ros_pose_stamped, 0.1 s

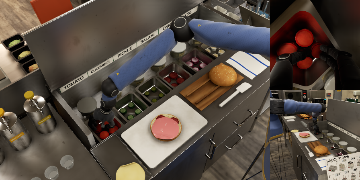R 975 37 37, 31 9 -95, 90 29 32, 30, tips 0 -28 176, 15 25 178, -15 26 178. Base. Camera 379 702 1369, 30 -57 -77, -92 -39 -7
pose: {position: {x: 0.9755, y: 0.0372, z: 0.0369}, orientation: {x: 0.583, y: 0.796, z: 0.130, w: 0.100}}
gripper: {position: 0.0303}
thumb: {thumb_x: 0.0000, thumb_y: -0.0276, thumb_z: 0.1763}
index: {index_x: 0.0152, index_y: 0.0248, index_z: 0.1778}
middle: {middle_x: -0.0152, middle_y: 0.0257, middle_z: 0.1779}
base: {forward: 0.0000, left: 0.0000, turn_left: 0.000}

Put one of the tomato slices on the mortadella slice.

pose: {position: {x: 0.9772, y: 0.0374, z: 0.0355}, orientation: {x: 0.581, y: 0.792, z: 0.147, w: 0.115}}
gripper: {position: 0.0265}
thumb: {thumb_x: 0.0000, thumb_y: -0.0256, thumb_z: 0.1763}
index: {index_x: 0.0152, index_y: 0.0237, index_z: 0.1778}
middle: {middle_x: -0.0152, middle_y: 0.0247, middle_z: 0.1778}
base: {forward: 0.0001, left: 0.0001, turn_left: 0.000}
